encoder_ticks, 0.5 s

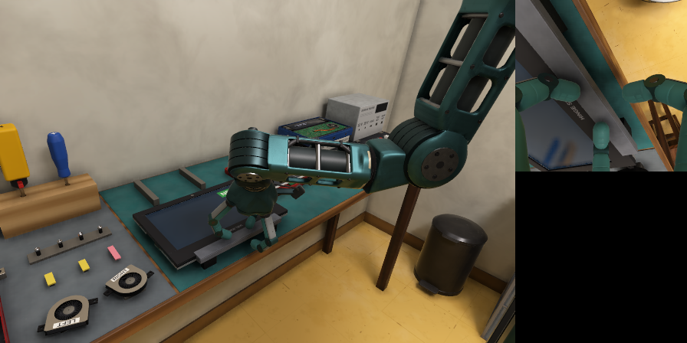R joints -50 4 90 -44 -101 -73, 353 188 857, 15 2 -99, -50 86 -6, 49, tips 0 -32 138, 28 16 137, -30 17 139. Torso joints 803. Base. Camera -26 534 1269, 64 -63 -45, -68 -73 6
1478,2088,3076,1550,901,1215,49,0,-32,138,28,16,137,-30,17,139,803,0,0,2048

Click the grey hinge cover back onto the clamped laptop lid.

1443,1991,3274,1487,828,1181,62,0,-40,145,33,19,145,-34,20,146,803,0,0,2048
